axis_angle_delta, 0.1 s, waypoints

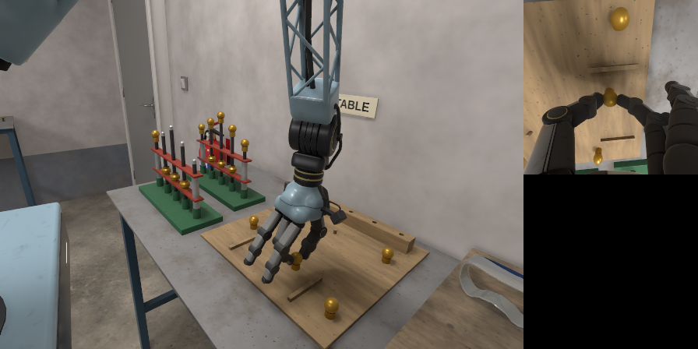R 585 137 73, -5 1 -100, -100 0 5, 19, tips 0 -23 175, 30 99 175, 0 19 177, -30 106 171. Camera 219 -256 466, 52 78 -36, 84 -54 4

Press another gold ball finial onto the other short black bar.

position: -1.3 4.5 3.3; rotation: -0.10 0.23 0.97 0.6; gripper: 0.4; thumb: 0.0 3.1 -1.5; index: 0.0 -0.2 0.1; middle: 0.0 -4.6 -2.8; ring: 0.0 -0.3 0.2
